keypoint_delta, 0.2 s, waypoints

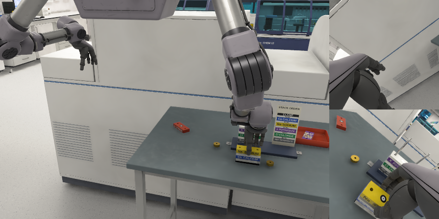R 320 570 983, 0 100 0, 23 0 97, 33, tips 15 22 125, 23 70 126, 5 69 126, -13 69 122, -33 69 109. L -372 339 1390, 0 100 0, -27 0 -96, 96, tips 15 12 123, 26 -105 124, 5 -106 125, -16 -106 122, -40 -102 103. Base. Camera 628, 0 38 92, 100 1 0

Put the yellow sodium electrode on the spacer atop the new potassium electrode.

R500500499503499516496499485t502522492i500490496m500495497r500496499l501496500 L500500500 B500500500
